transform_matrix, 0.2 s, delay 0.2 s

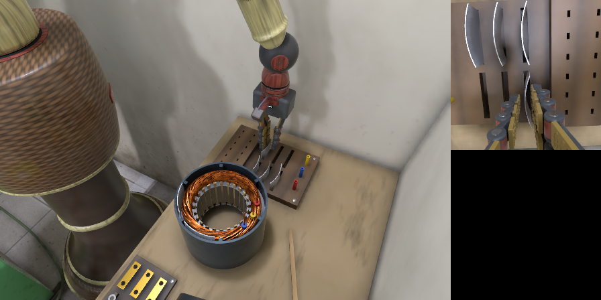R 592 -202 60, 0 0 -100, -68 73 0, 15. Camera 335 -710 684, 16 63 -76, 95 -29 -4
matrix: -0.731 -0.683 -0.001 0.592 -0.683 0.731 0.001 -0.202 0.000 0.001 -1.000 0.060; gripper: 0.015

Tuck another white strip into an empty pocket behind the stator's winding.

matrix: -0.731 -0.683 0.000 0.592 -0.683 0.731 -0.003 -0.202 0.002 -0.002 -1.000 0.060; gripper: 0.000
